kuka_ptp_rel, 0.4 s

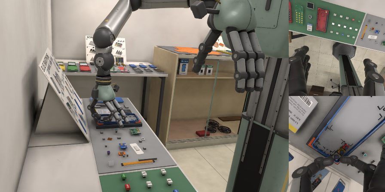R joints 86 47 -121 96 -53 -5 10, 498 -288 890, 2 6 -100, -61 80 4, 12, tips 0 -15 129, 23 101 130, 0 14 131, -23 102 129. L joints 138 40 -126 131 -65 25 -95, 409 197 1191, 0 0 -100, 0 -100 0, 126, tips 0 76 145, 23 -74 147, 0 -74 147, -23 -74 147. Torso joints 879. Base. Camera 769 556 1282, -45 -84 -30, -89 44 9

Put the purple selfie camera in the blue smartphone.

R: PTP_REL {A1 0.65, A2 0.47, A3 0.24, A4 0.76, A5 -0.72, A6 0.10, A7 0.23}
R: GRIP(11.8)
